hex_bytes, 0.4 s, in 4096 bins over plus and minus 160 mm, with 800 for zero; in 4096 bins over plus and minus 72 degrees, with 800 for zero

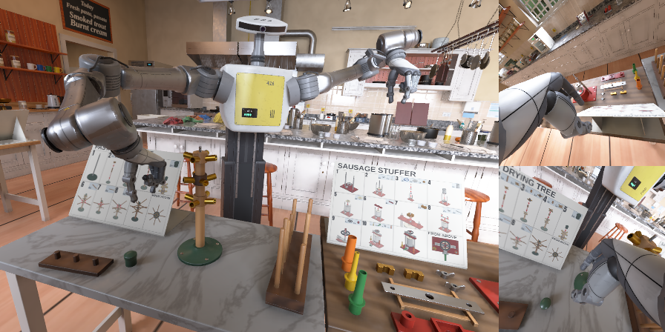R -269 252 579, -12 99 7, 41 -2 91, 30, tips 13 19 134, 17 82 136, 7 47 81, -11 44 71. L 529 -33 867, 0 100 0, -26 0 97, 24, tips 14 -23 134, 17 -78 135, 7 -47 80, -11 -43 71. Base. Camera 471, 2 27 96, 100 -6 0

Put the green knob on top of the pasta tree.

89D6F2CB281276778EB5D800800800800800800800800800800800800800800800800800800C4C800800800800800800800800800800800800800800800
